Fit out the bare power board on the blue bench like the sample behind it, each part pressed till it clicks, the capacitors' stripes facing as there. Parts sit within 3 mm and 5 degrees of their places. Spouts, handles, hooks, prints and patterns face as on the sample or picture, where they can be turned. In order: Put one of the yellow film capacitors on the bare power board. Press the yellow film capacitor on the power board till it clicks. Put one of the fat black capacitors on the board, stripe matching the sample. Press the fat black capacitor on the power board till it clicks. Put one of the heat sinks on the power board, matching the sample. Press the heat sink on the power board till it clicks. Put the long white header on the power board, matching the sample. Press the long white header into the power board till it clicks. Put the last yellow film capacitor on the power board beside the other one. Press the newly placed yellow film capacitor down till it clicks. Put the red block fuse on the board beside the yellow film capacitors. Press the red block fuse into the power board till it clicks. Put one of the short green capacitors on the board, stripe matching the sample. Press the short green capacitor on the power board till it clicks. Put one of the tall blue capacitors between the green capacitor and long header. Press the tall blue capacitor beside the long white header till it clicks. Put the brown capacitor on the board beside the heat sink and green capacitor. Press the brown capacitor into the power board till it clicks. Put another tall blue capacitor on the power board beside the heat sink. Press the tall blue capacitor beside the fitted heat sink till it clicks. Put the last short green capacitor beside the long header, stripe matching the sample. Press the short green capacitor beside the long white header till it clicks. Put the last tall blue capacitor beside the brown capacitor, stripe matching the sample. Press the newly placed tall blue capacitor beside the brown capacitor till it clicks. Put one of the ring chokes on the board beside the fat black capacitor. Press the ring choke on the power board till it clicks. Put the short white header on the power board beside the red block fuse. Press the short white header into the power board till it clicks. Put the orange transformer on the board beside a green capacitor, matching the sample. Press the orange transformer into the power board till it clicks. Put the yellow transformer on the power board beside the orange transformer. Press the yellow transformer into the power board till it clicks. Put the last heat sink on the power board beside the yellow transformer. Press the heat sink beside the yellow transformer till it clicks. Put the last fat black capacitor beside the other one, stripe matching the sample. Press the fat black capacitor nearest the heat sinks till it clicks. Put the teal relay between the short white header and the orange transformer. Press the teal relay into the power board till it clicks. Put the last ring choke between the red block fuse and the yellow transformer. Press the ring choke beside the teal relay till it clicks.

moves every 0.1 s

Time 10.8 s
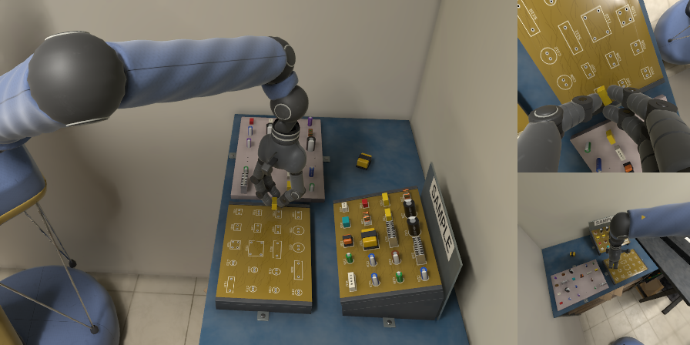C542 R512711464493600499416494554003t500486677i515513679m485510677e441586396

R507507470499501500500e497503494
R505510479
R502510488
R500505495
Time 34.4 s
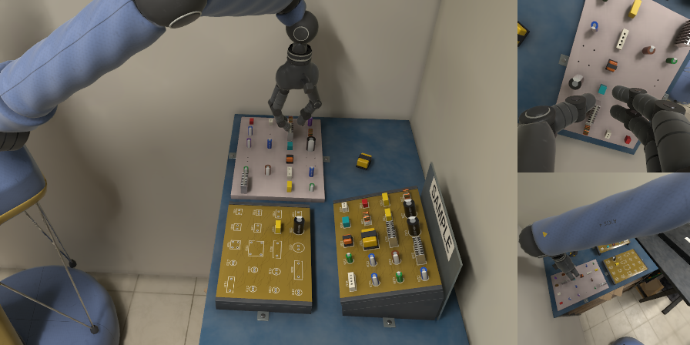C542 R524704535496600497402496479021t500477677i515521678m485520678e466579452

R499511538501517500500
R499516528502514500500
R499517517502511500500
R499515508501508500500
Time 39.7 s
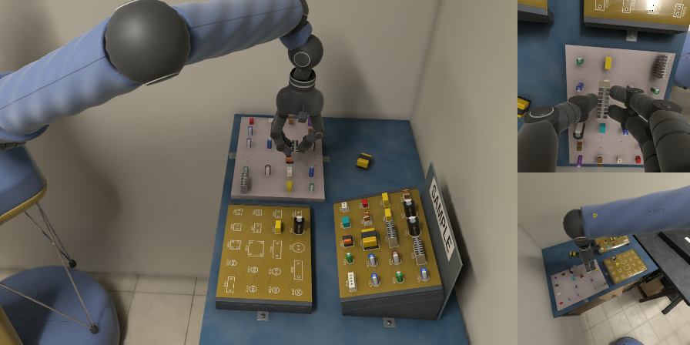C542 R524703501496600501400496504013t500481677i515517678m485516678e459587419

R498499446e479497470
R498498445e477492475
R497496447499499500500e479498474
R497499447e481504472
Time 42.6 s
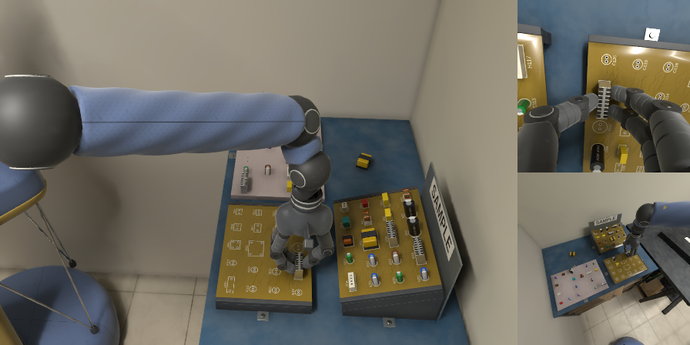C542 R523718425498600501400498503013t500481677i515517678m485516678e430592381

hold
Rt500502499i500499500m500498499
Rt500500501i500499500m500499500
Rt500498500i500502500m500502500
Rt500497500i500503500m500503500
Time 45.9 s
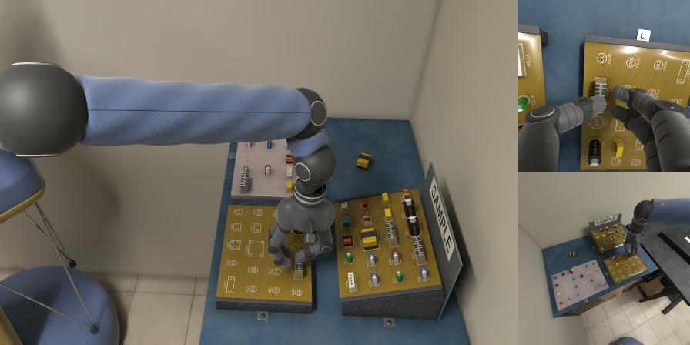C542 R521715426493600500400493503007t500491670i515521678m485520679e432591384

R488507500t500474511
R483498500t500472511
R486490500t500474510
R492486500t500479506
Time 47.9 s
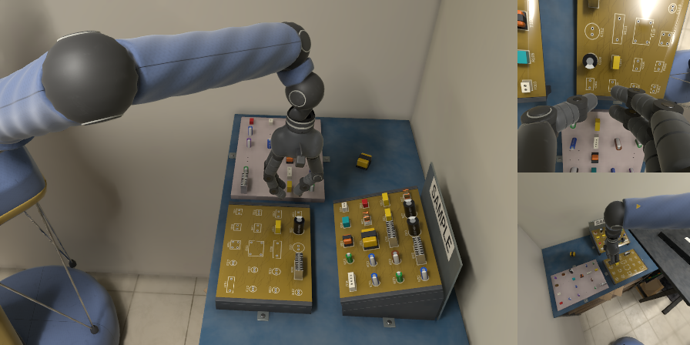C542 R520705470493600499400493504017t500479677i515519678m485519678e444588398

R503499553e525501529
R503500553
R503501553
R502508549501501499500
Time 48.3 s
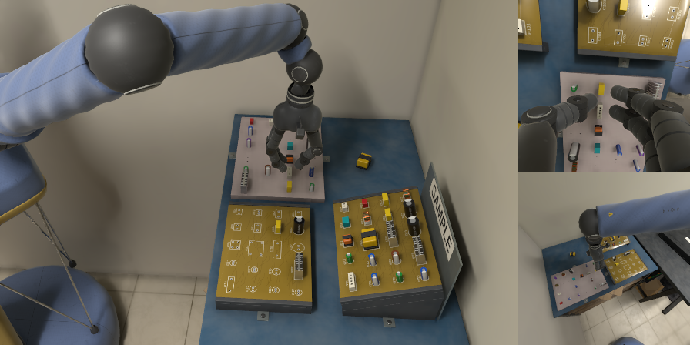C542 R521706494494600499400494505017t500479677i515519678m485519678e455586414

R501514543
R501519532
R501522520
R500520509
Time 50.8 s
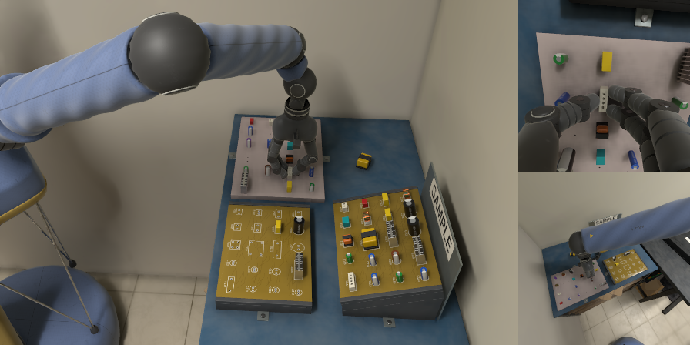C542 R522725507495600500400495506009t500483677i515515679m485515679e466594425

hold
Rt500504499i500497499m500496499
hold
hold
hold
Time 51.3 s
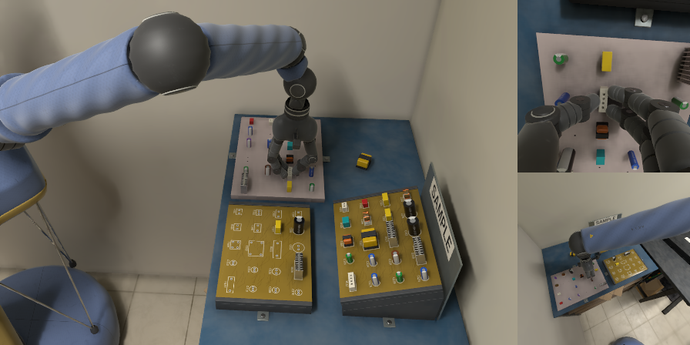C542 R522725507495600500400495506008t500483677i515515678m485514679e466594425

hold
R498495500
R498491500
R499486500
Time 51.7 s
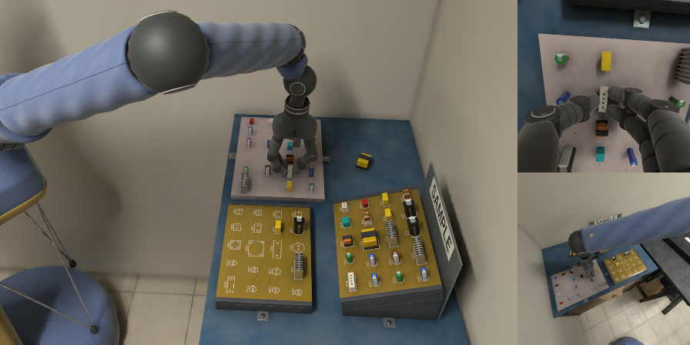C542 R522723507495600500400495506008t500483677i515515678m485514679e466593424

R499484500
R498489500
hold
hold
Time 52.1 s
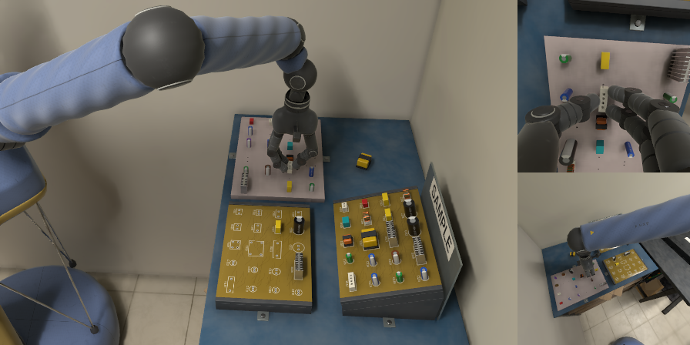C542 R522720507495600500400495506008t500483677i515515678m485514679e464591424

hold
R499492500
R497485498
R493480489
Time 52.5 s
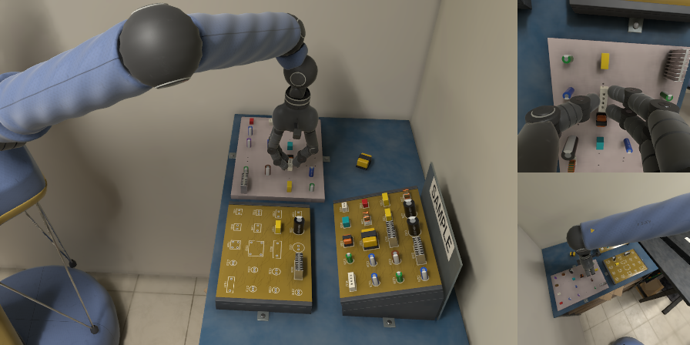C542 R522716506495600500400496506008t500483677i515515678m485514679e463590424

R489479478
R486484468e487510465
R484490463500499500500e482504467
R484495461e476493473
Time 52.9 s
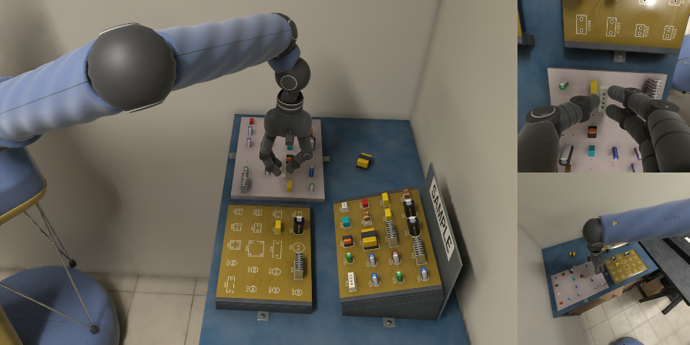C542 R517711493496600501400496505008t500483677i515515678m485514679e455590410

R482496461e476495473
R482497460499500499500e477502469
R483498459e476503469
R482499458
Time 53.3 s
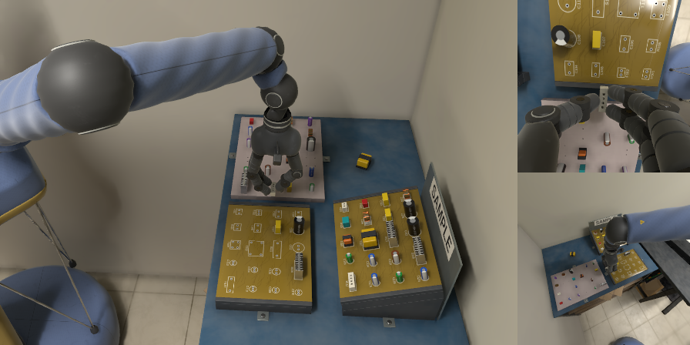C542 R510710476497600501400497505008t500483677i515515678m485514679e443589396

R481498457499499500500
R480498456
R480498454
R479498450
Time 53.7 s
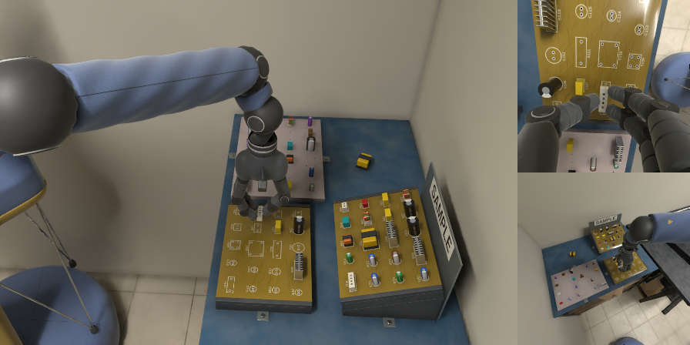C542 R501710453497600501400497504008t500483677i515515678m485514679e428588383

R479498449500499499500
R478498449
R478499449
R479501453499500500500
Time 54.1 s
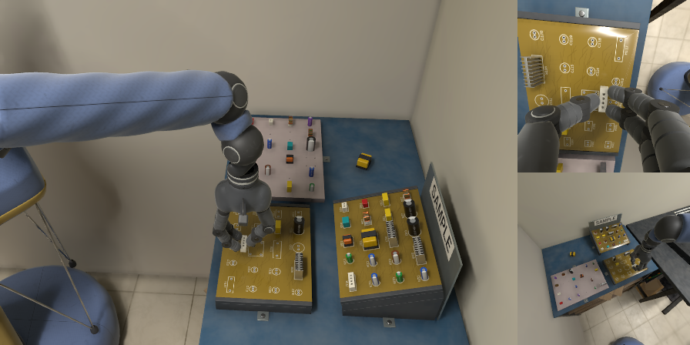C542 R493710434498600502400498503008t500483677i515515678m485514679e409584374

R481505456
R485510464
R489513474499500499500
R494514486
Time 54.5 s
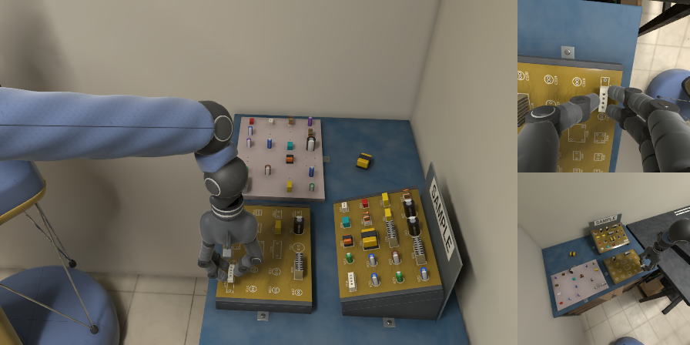C542 R486716417499600501400499503008t500483677i515515678m485514679e397583369

R496511494
R498506499
hold
R499499501
hold
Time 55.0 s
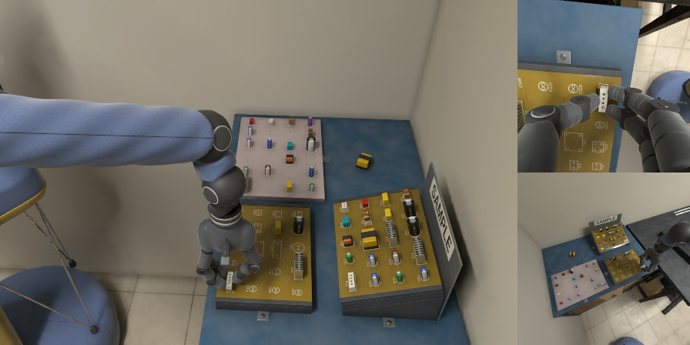C542 R486718416499600501400499503008t500483677i515515678m485514679e397585368

hold
hold
hold
R500499501
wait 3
R499500502
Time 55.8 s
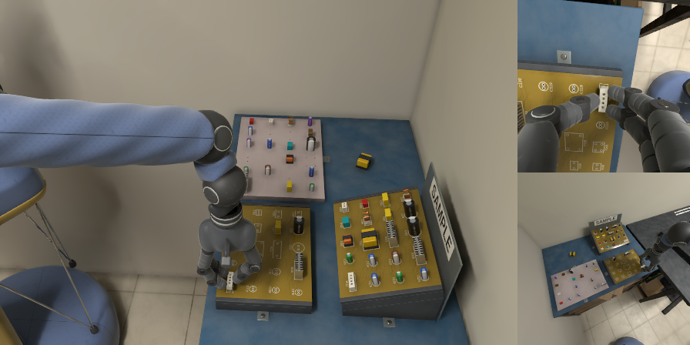C542 R486719416499600501400499503008t500483677i515515678m485514679e398585368

R500502502499499501500
R500503501
R500503501
R499502501
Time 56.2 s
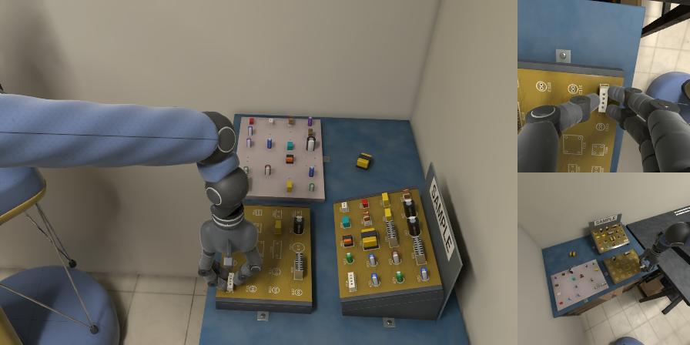C542 R486720416498600500400498502008t500483677i515515678m485514679e400585369

hold
hold
Rt500503499i500498500m500498499
Rt500501500i500499500m500499500
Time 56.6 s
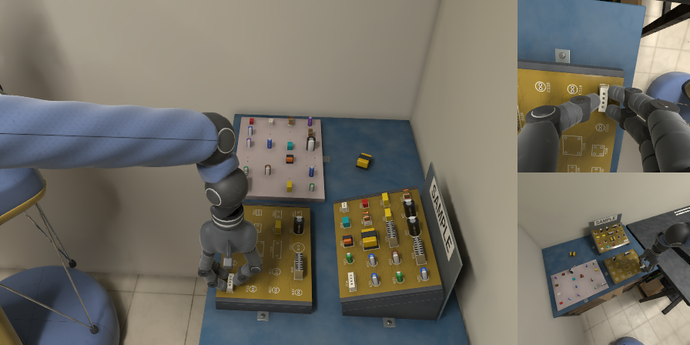C542 R486721416498600500400498502008t500484677i515515678m485514679e400585369

Rt500499500i500501500m500501500
Rt500498500i500502500m500502500
Rt500496500i500503500m500504500
Rt500496500i500503500
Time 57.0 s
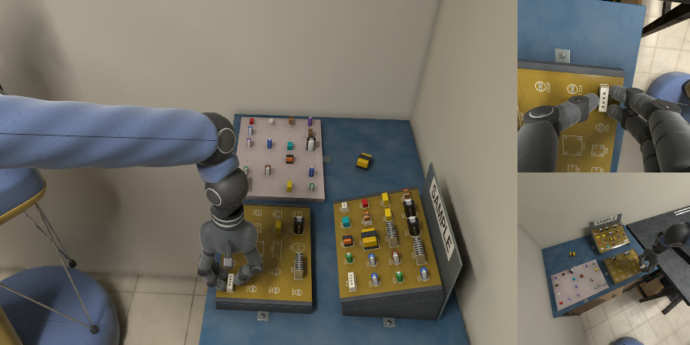C542 R486721416498600500400498502014t500481677i515517679m485517679e400585369

R499499500t500498500m500504500
hold
Rm500501499
R499495501i500500499
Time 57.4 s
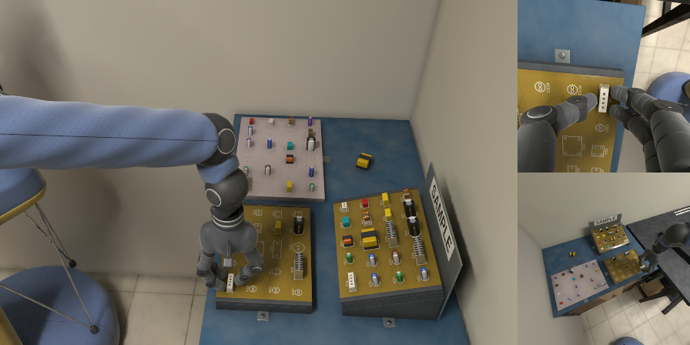C542 R486721416498600500400498502017t500479677i515519679m485519678e400585369

R499491501
R498489500500500502500
R498489500500500505500
R499493501
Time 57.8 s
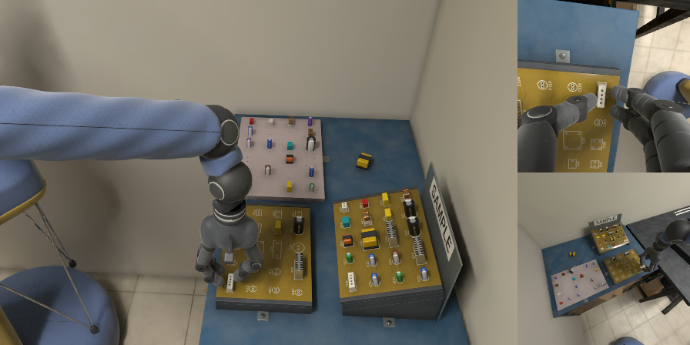C542 R486717416494600500400494503017t500479677i515519678m485519678e400583370

hold
hold
hold
R492498500500501502500
R486499500500501503500
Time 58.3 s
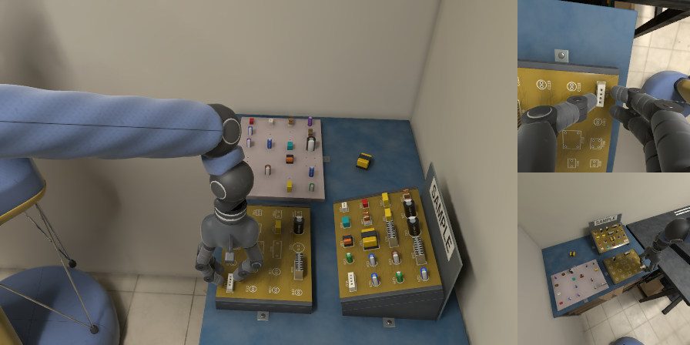C542 R485717416493600500400493503017t500479677i515519678m485519678e401583371

R488500501500500502500
R493500501
R497501500
R499503500
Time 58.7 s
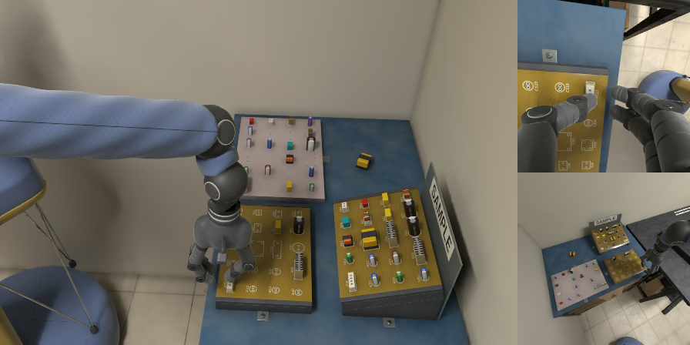C542 R481717416491600500400491503017t500479677i515519678m485519678e400582371

R502505500
R505507500
R506511500
R506515500t500495502
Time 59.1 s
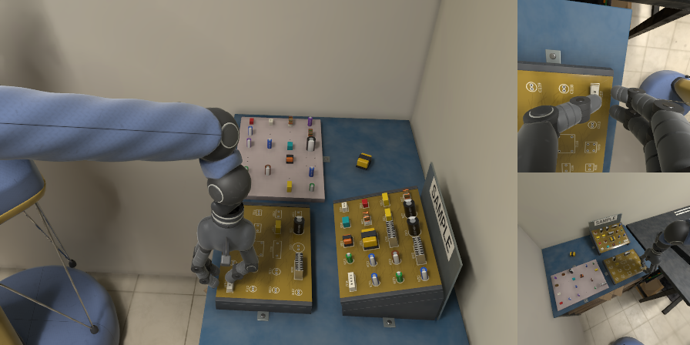C542 R483719416492600500400492503010t500487673i515519678m485519678e402584371

R505517500t500491504
R503518500t500486507
R499517500t500482509
R494514500t500477512
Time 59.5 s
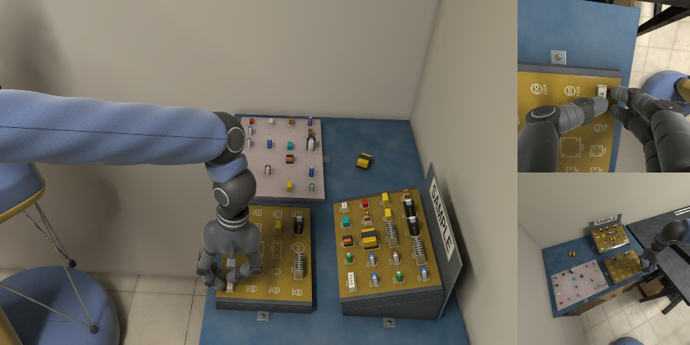C542 R486720416492600500400492503002t500494668i515519678m485519678e404585371

R488506501t500473513
R483497501t500471513
R486491501t500473511
R493487501t500478507
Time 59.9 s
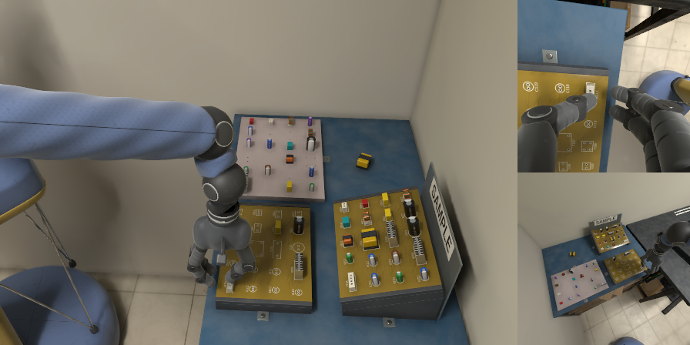C542 R481717416492600500400492503022t500474679i515519678m485519678e399582371

R498489502t500486503
Rt500510497
R498497501t500517495
Rt500516495
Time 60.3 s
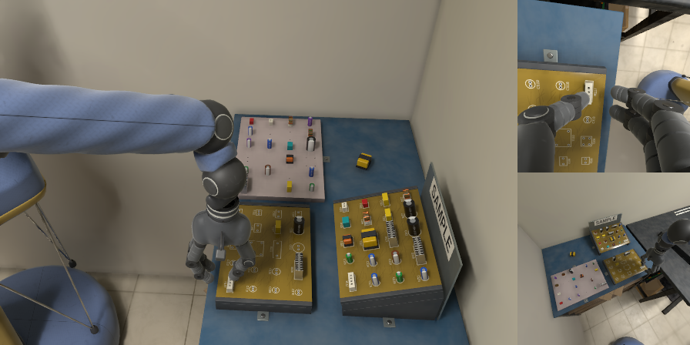C542 R480715416491600500400491503025t500472680i515519678m485519678e398581371

hold
R499499501
R500496502t500504499i500499500m500498500
R501492505500501500500t500511496i500494498m500493498
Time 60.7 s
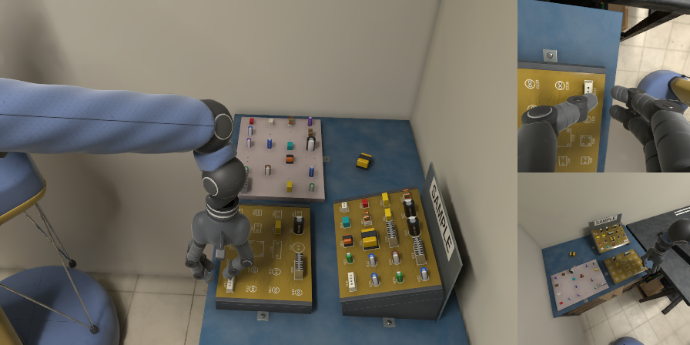C542 R480714416491600500400491503016t500480677i515519678m485519678e398581371

R505489512500502500500t500505498i500497499m500497499
R511488523500504499500t500510496i500492497m500492497
R517490533499506499500t500495502i500502501m500502501
R521494541499507500500
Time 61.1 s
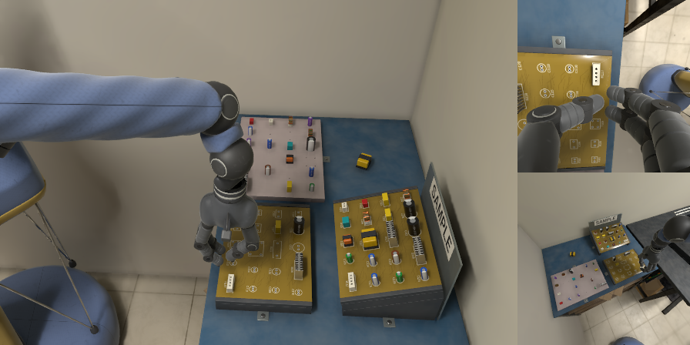C542 R484710423492600500401492508002t500489674i515513676m485513676e403580374

R525497547500508500500i500504502
R525499549500508499500
R525499550500508498500
R525499549500508498500
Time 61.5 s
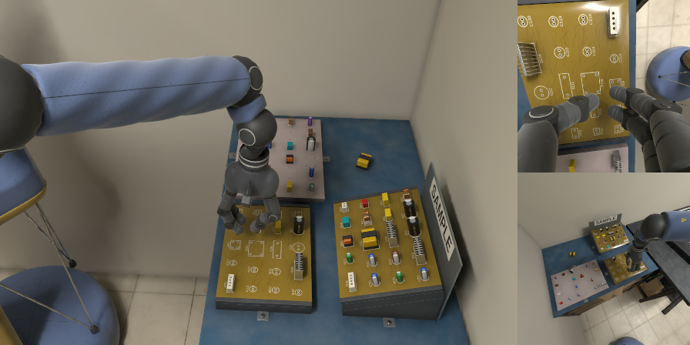C542 R497709446493600500403493521012t500482676i515517678m485516678e422586380

R524499548500508499500
R523499547500508499500
R522499545500508499500
R521499542500508499500e536517521
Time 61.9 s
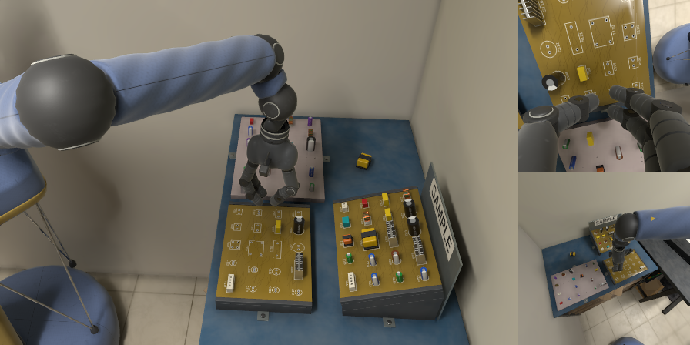C542 R508709467493600499406494533012t500482676i515517678m485516678e441591391

R519499537500507498500e532516520
R518500536500506498500e528510523
R517501536500506499500e526504527
R516505534501506499500e524503528
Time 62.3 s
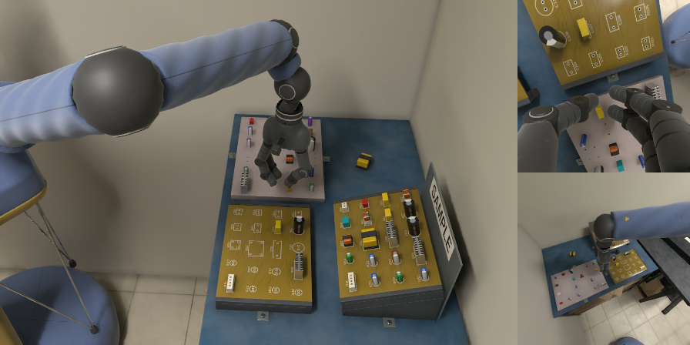C542 R516710483495600499410496543012t500482676i515517678m485516678e453594403

R515509530501505499500e521504525
R512512523501504499500e518508519
R507513514501503498500
R502510506501502498500
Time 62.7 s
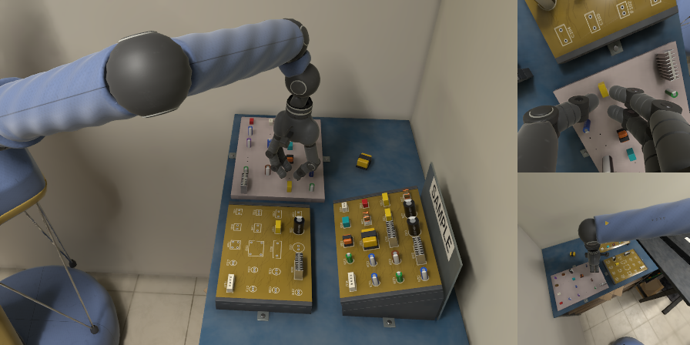C542 R522715494495600499412496548012t500482676i515517678m485516678e461595412

R499505502
hold
R499499500500500500500
hold
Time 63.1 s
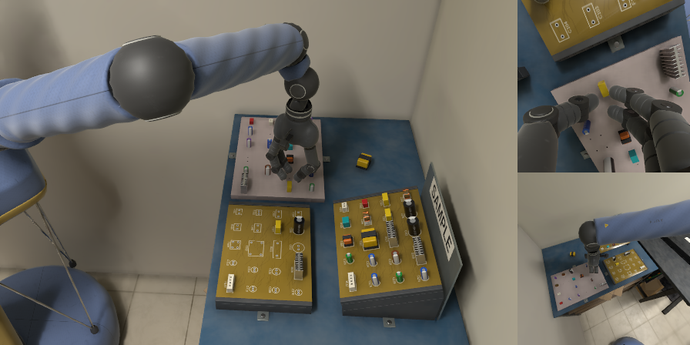C542 R522718495496600500413497549012t500482676i515517678m485516678e461596412

hold
hold
hold
R498498500
R497498499
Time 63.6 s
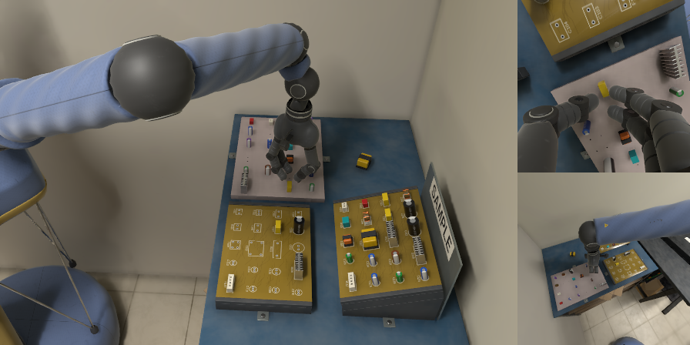C542 R522718495496600500413497549012t500482676i515517678m485516678e461596412

hold
hold
hold
R499502500
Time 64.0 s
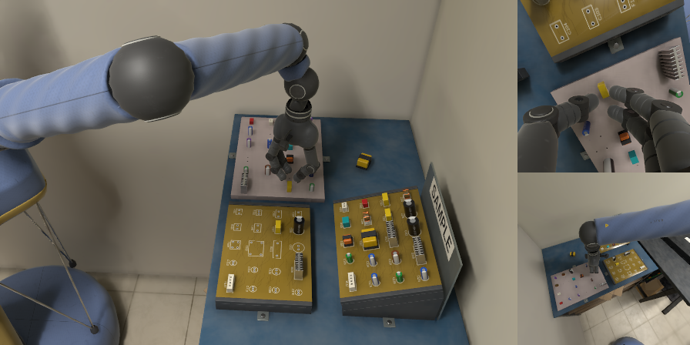C542 R522718494496600500413497549012t500482676i515517678m485516678e461596412

R499505500
R499509500
R499512500
R498510500
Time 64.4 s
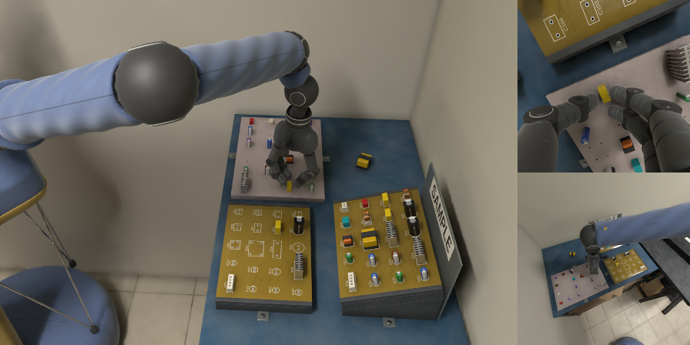C542 R522723494496600500413496549012t500482676i515517678m485516678e463598412

R498506500
hold
hold
hold
R499499500t500505500i500496500m500496500
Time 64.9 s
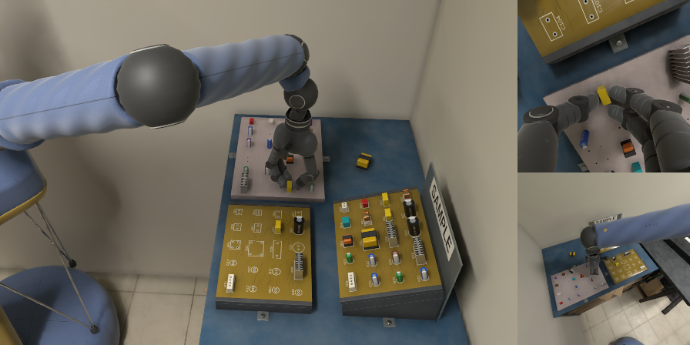C542 R522724494496600500413497549012t500482676i515517678m485516678e463599412

hold
Ri500496500m500495500
Rt500499500i500501500m500495500
Rt500499500i500501500m500495500
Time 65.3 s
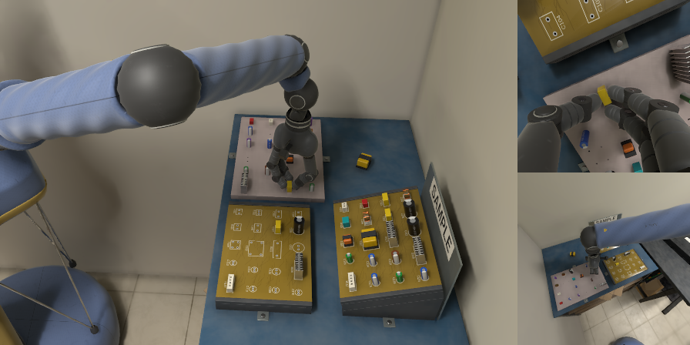C542 R522724494496600500413497549005t500485677i515514678m485512678e463600412

Rm500495500
Rt500503499i500498499m500500499
Ri500497499m500501499
Rt500503499
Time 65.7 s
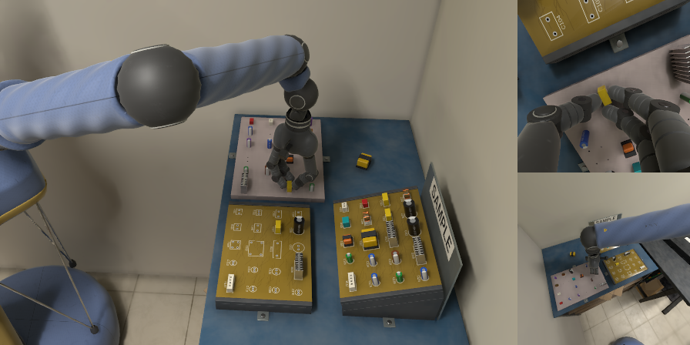C542 R522724494496600500413497549003t500486676i515515678m485509677e463600412

hold
hold
hold
R498496500
R498492500
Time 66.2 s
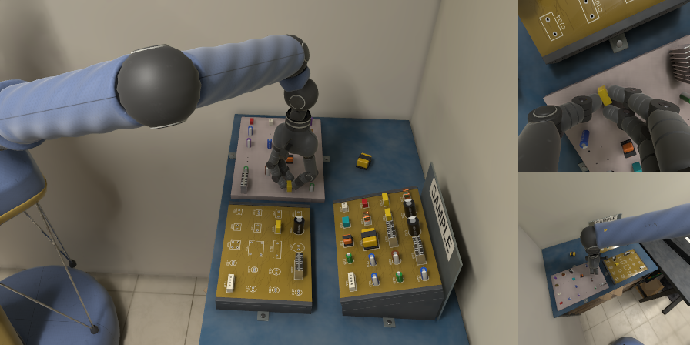C542 R522724494496600500413497549003t500486676i515514678m485509677e463599412

R499488500
R499485500
R499486500
hold
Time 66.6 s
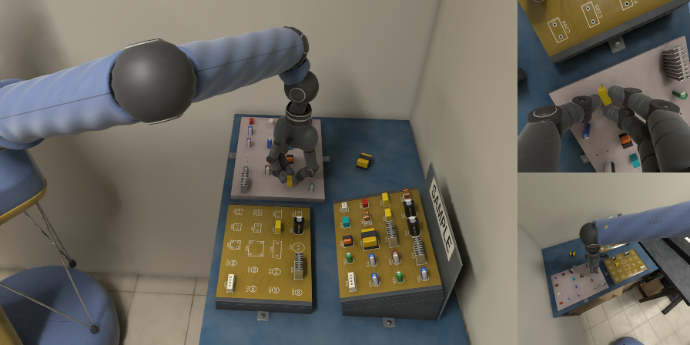C542 R522719494496600500413497549003t500486676i515514678m485509677e462597412

hold
hold
R498498500
R498497500
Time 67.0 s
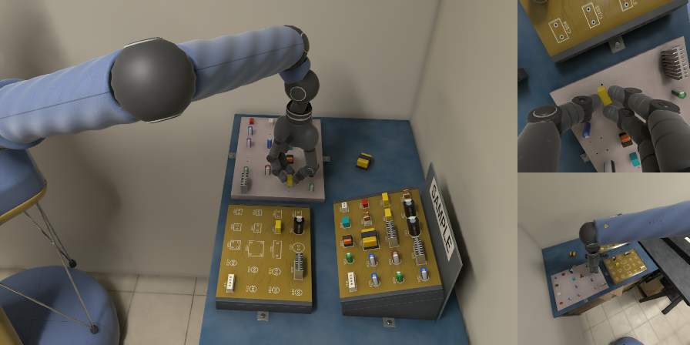C542 R522719494496600500413497549003t500486676i515514678m485509677e462597412

R498492500
R498486499500501500500
R497478494
R495472487e485482497
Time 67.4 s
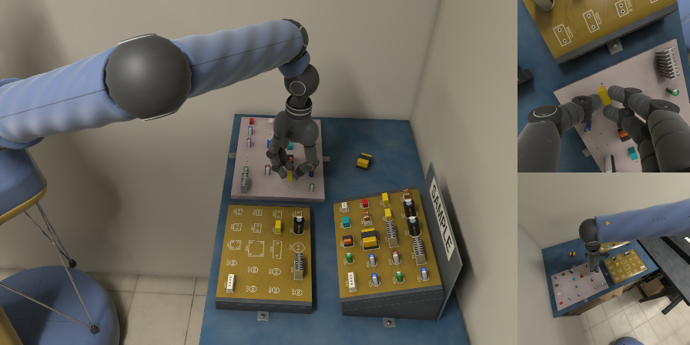C542 R522714493496600500413497550003t500486676i515514678m485509677e459595411

R490474474500501501500e473466498
R485480461499502501500e468467491
R484493455e474488478
R486507456499501501500e483504473
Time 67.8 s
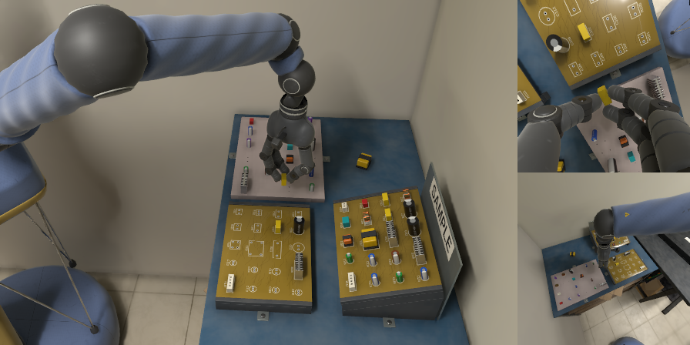C542 R517706478495600500414496552003t500486676i515514678m485509677e446583405

R490520468e494513480
R494525483499501501500e503515489
R496521494e508513496
R497515499e508510499
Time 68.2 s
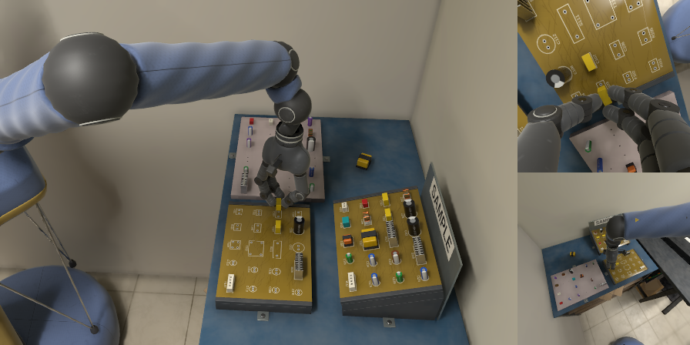C542 R514716469494600499415495553003t500486676i515514678m485509677e445588398

R498508500
hold
hold
hold
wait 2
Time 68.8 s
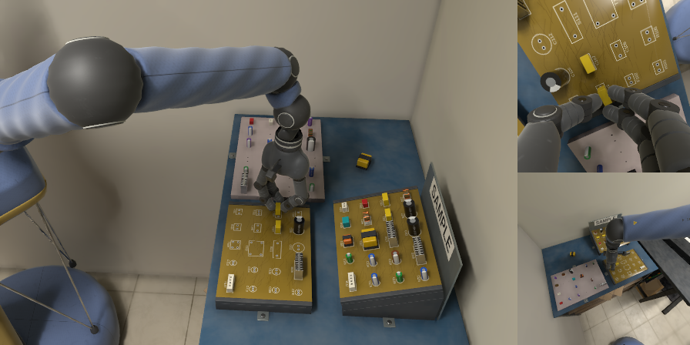C542 R514718469494600499415495553003t500486676i515514678m485509677e446589398

hold
R499499501
hold
hold
R498498500
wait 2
R499498500
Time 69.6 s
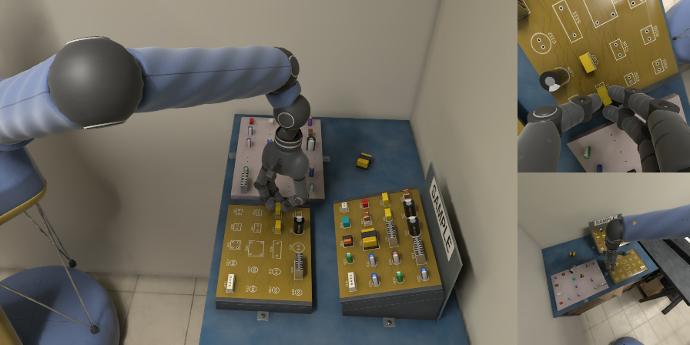C542 R514718469494600499415495553003t500486676i515514678m485509677e446589398

R500499499
hold
hold
R498501500
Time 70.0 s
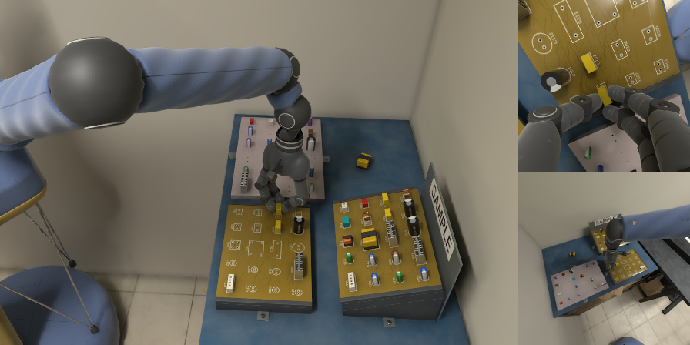C542 R515719469494600499415495553003t500486676i515514678m485509677e446590398

R498503500
R499502500500497500500
R499500500500495500500
R498498501500496500500
